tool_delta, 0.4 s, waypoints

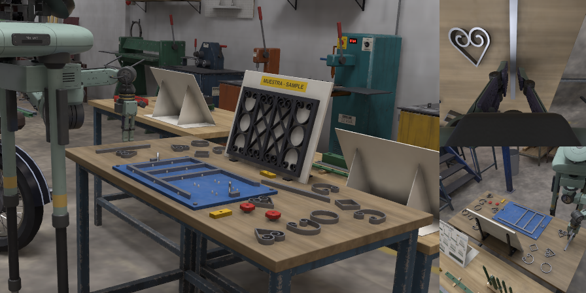R -356 462 2194, 0 100 0, -61 0 80, 19. Base. Camera 1359, 1 22 98, 100 -4 0

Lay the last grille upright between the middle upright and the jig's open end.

R499500536500500500509
